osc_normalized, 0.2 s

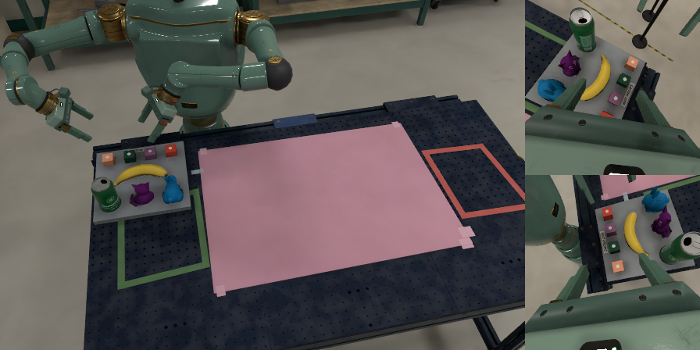R 446 -243 186, -17 59 -79, 96 27 0, 90. L 421 -64 167, 35 -56 -75, -85 -53 0, 90. Base. Camera 1405 399 1170, -63 -6 -77, -9 100 -1

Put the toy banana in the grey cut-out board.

[0.000, 0.000, 0.000, 0.000, 0.000, 0.000, -0.64, -0.060, 0.053, 0.072, 0.000, 0.000, 0.000, -0.64, 0.000, 0.000, 0.000]
